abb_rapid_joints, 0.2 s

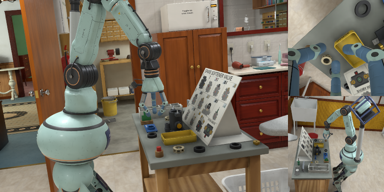R joints 36 9 130 9 36 -65, 271 -205 142, 0 1 -100, 93 36 0, 33, tips 0 -28 146, 20 11 145, -20 11 145. Torso joints 278. Base. Camera 99 -1384 449, 11 97 -19, 99 -13 -9
MoveAbsJ [36.5,8.8,130.2,8.8,35.5,-64.7], vmax, fine, tool0;
g_MoveTo 32.8;
Set_thumb [0.0,-28.4,146.0];
Set_index [19.6,10.9,145.3];
Set_middle [-19.6,10.9,145.3];
Set_torso [278.3];
Set_base [0.0,0.0,0.0];

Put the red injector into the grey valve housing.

MoveAbsJ [42.7,14.9,126.7,9.6,33.5,-63.8], vmax, fine, tool0;
g_MoveTo 4.4;
Set_thumb [0.0,-12.4,140.0];
Set_index [2.6,1.9,136.3];
Set_middle [-2.6,1.9,136.3];
Set_base [-0.1,0.0,0.0];
